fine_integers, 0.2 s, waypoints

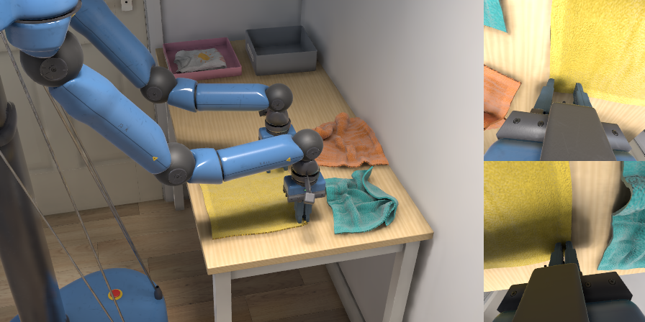R 606 -170 16, 0 0 -100, 100 2 0, 8. L 594 49 18, 0 0 -100, -100 -2 0, 40. Base. Camera 211 -1325 1093, 16 79 -60, 98 -20 0
60644,-17009,1606,22002,22386,4,846,59384,4875,1778,22374,-22030,71,4000,0,0,0

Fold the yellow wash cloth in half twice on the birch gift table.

60641,-17019,1360,22000,22390,0,810,59512,4851,1279,22373,-22028,70,4000,4,-2,-2
